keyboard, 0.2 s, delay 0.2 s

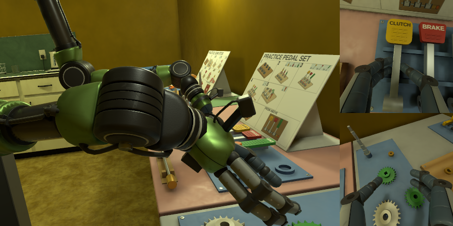R 131 211 321, 75 65 -16, -21 0 -98, 59, tips 0 -39 145, 12 37 146, -12 37 146. L 142 299 836, 46 88 7, 14 0 -99, 13, tips 0 15 146, 12 -15 147, -12 -15 147. Base. Camera 325, -2 25 97, 100 8 0

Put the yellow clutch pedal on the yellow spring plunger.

R> x1 L> a4 r22 w3 l1 x13 middle 0 1 0
